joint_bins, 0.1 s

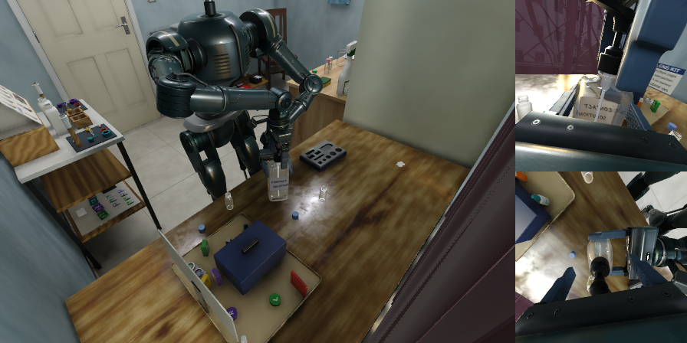R joints 94 32 -108 108 -92 74 -163, 411 -106 199, -1 -1 -100, -85 52 0, 98. L joints 52 14 -115 92 -60 -61 -60, 420 -115 137, 75 -66 0, -66 -75 0, 75. Torso joints 453. Base. Camera 854 -678 744, -53 55 -65, 75 66 -5

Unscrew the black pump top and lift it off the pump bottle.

128 128 128 128 128 128 135 227 128 128 128 128 128 128 128 163 128 128 128 128
